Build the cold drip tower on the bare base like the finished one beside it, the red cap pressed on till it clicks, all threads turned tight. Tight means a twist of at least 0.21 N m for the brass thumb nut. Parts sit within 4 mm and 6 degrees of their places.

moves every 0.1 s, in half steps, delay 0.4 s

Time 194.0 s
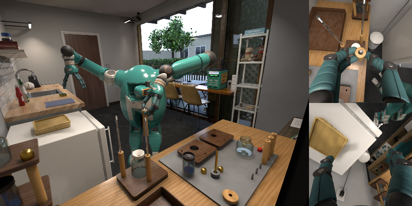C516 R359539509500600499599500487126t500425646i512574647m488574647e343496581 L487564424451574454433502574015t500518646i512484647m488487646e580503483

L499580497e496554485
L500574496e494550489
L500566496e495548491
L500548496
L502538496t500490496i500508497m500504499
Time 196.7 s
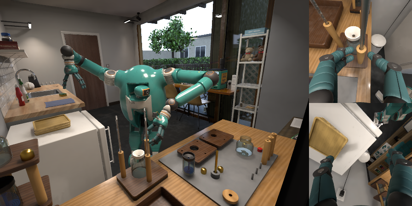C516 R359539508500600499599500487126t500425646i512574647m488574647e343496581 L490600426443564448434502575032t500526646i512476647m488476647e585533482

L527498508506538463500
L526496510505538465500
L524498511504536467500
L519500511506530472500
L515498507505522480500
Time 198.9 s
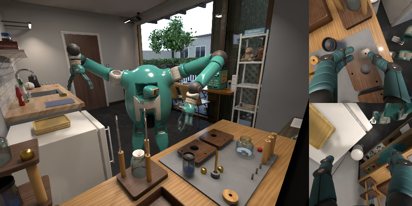C516 R381539490500600499600500501126t500425646i512574647m488574647e355496559 L537594439467591476473515595032t500526646i512476647m488476647e604503497

B502521531
B502515521
B501508512
hold
hold
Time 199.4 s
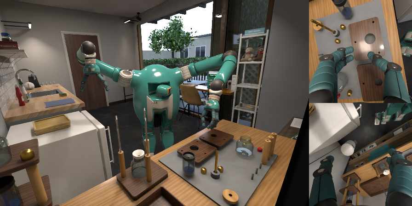C516 R411539473500600499598500518126t500425646i512574647m488574647e373496536 L574594449471591470457515589032t500526646i512476647m488476647e629503518

hold
hold
hold
hold
hold
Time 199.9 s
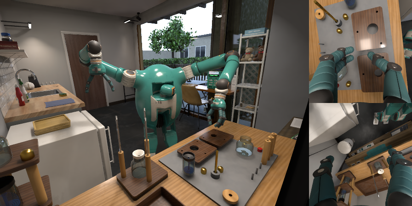C516 R418539469500600499598500522126t500425646i512574647m488574647e378496531 L582594452472591469453515587032t500526646i512476647m488476647e635503524

L505508504503508493500t500501500i500498500m500498500
L511520510509518486500t500510500i500489500m500490500
L516532514512528479500t500518500i500481500m500481500
L520538518515534472500t500524500i500475500m500475500
L524540520517538468500t500527500i500473500m500473500
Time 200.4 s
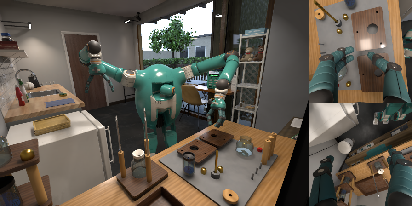C516 R418539469500600499598500522126t500425646i512574647m488574647e378496531 L582594452472591469453515587032t500526646i512476647m488476647e635503524

L521542521517540468500t500522499i500477499m500476499
L519540520516536470500t500515499i500484499m500484499
L518536517514532474500t500509499e470502460
L514526513511524481500
L509516509506516487500t500503500
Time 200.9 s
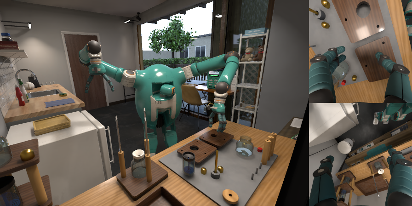C516 R418539469500600499598500522126t500425646i512574647m488574647e378496531 L587603457487598486482511598081t500550646i512451647m488451648e631504516

L505508504503508493500t500501500
Lt500499500
Lt500499500
hold
hold
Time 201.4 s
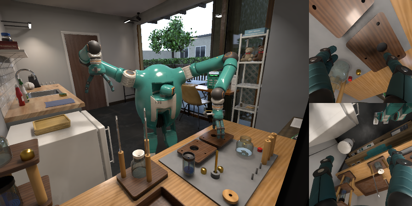C516 R418539469500600499598500522126t500425646i512574647m488574647e378496531 L592611461506600499510501599113t500566645i512436646m488436647e625506508

L501522503
L505548504499498502500
L505562504
L502562501
L500552500498500499500
L500538500
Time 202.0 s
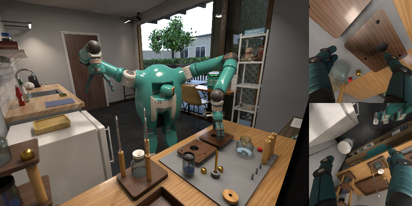C516 R418539469500600499598500522126t500425646i512574647m488574647e378496531 L592615462507600500511500599113t500566645i512436646m488436647e624507506

L498520499
hold
hold
hold
hold
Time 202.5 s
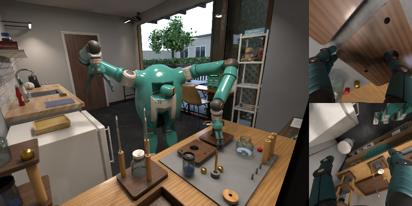C516 R418539469500600499598500522126t500425646i512574647m488574647e378496531 L593628462507600499510500599113t500566645i512436646m488436647e623516502

Lt500495500i500506500m500505500
hold
Li500506500m500505500
Lt500498500i500506500m500505500
Lt500497501i500504501m500503501
Lt500486502i500511501m500510501
Lt500476502i500518502m500517502
Lt500474501i500519501m500519501
L502488501t500472500i500522501m500522501e497486501
L502466501i500521500
L499442497500496500500
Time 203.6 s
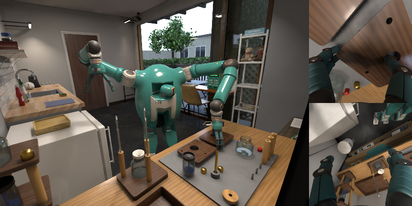C516 R418539469500600499598500522126t500425646i512574647m488574647e378496531 L593629462507600499510500599101t500561646i512443646m488442647e623516502

L498424495500492500500
L501412489500484500500
L499404484502476501500
L498398481503472499500e495450520
L498396479501472498500e492452518
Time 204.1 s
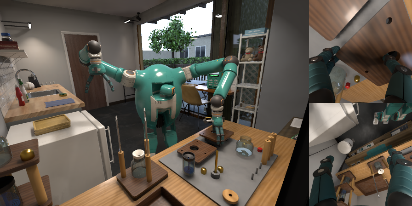C516 R418539469500600499598500522126t500425646i512574647m488574647e378496531 L593619462507600499508501600099t500559646i512443647m488442647e624511504

L500396480500470500500e493454521
L500398480502470501500e490458517
L498400479502472501500e488464512
L498398479500472500500e485462513
L500396480500470500500
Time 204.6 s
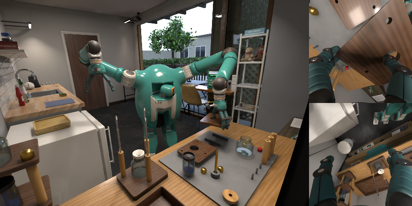C516 R418539469500600499598500522126t500425646i512574647m488574647e378496531 L593592457507600500484501599099t500559646i512443647m488442647e625498511

L498396479500470500500
L499404482503472499500
L499408482503474499500
L499422484500478500500e477474498
L498446490500486500500e480478500
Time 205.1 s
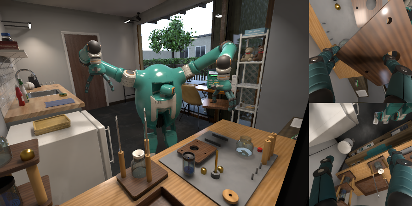C516 R418539469500600499598500522126t500425646i512574647m488574647e378496531 L593564452506600501457501590099t500559646i512443647m488442647e621488516

L500468496500492500500
L501486498500496500500
hold
hold
hold
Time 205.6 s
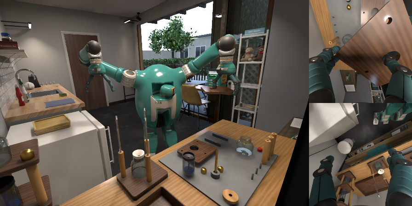C516 R418539469500600499598500522126t500425646i512574647m488574647e378496531 L592544448506600503440501580099t500559646i512443647m488442647e616481516

L500500500
B501499497
B502498489
B504495477
B507492465
B509490455
B511488446
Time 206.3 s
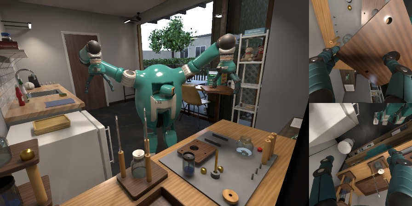C516 R418539469500600499598500521126t500425646i512574647m488574647e378496531 L592543447506600503440501580099t500559646i512443647m488442647e615480515

B512486438
B513485431
B514484427
B514483426
B514483425
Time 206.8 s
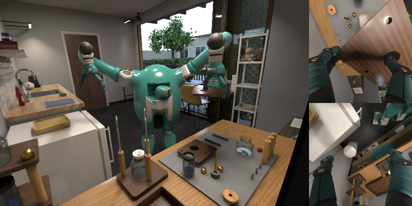C516 R401539480500600499600500505126t500425646i512574647m488574647e373496545 L569543429506600502454501589099t500559646i512443647m488442647e605480495

B514483425
B514484429
B512486434
B511487440
B510489449
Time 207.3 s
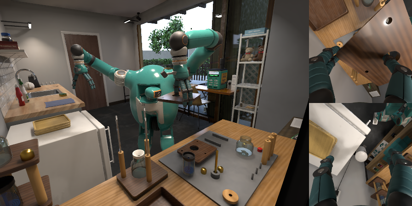C516 R376539504500600499597500477126t500425646i512574647m488574647e368496574 L523543407507600500481501598099t500559646i512443647m488442647e577480461

B508491459
B506493470
B504496481
hold
hold
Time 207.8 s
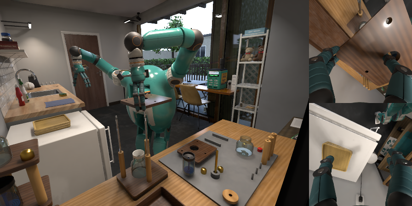C516 R362539527500600499589500455126t500425646i512574647m488574647e371496600 L483543400507600499504501600099t500559646i512443647m488442647e546480439

hold
hold
hold
hold
hold
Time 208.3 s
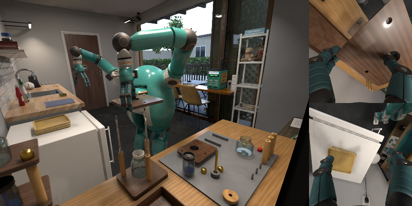C516 R360539533500600499587500451126t500425646i512574647m488574647e372496606 L475543400506600498508501600099t500559646i512443647m488442647e537480435

hold
L501504483501500498500
L498510466502500496500
L498516457502500496500
L499516455500500496500
L499518460500500496500
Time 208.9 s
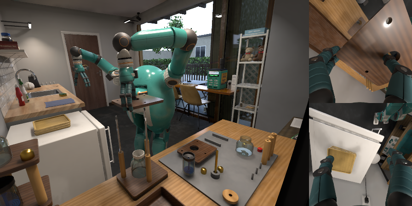C516 R360539533500600499587500451126t500425646i512574647m488574647e372496606 L475543400506600498508501600099t500559646i512443647m488442647e538480435

L499520469502500496500
L500522480
L500522491
L499512497
hold
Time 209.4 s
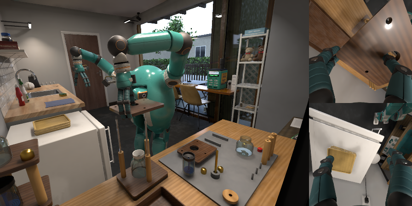C516 R360539533500600499587500451126t500425646i512574647m488574647e372496606 L475547389510600499508500600099t500559646i512443647m488442647e531485431

hold
L499506502
L502512501
L502512501
L502514501
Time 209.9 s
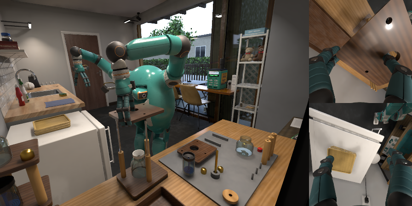C516 R360539533500600499587500451126t500425646i512574647m488574647e372496606 L475552386510599499508500600099t500559646i512443647m488442647e529487430

L500512500
hold
hold
hold
hold
